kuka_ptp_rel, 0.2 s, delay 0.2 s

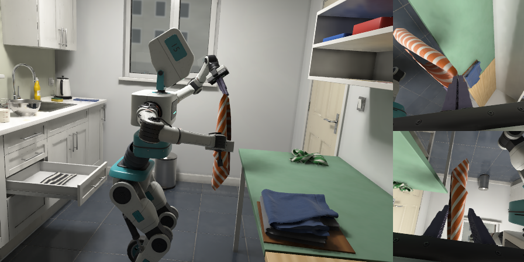R joints 86 78 -98 109 -22 53 -89, 410 -161 955, 6 94 -34, -100 6 0, 50. L joints 118 54 -67 108 116 -82 131, 423 116 1206, 40 -57 -72, 75 -24 61, 2. Torso joints 286. Base. Camera 365 -1690 1353, -5 98 -20, 100 7 7

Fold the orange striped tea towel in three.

R: PTP_REL {A1 -0.75, A2 -0.99, A3 -0.06, A4 -1.38, A5 0.35, A6 0.72, A7 -1.21}
L: PTP_REL {A1 0.42, A2 -2.63, A3 -0.22, A4 -1.98, A5 -0.19, A6 -3.41, A7 -5.76}
L: GRIP(0.0)
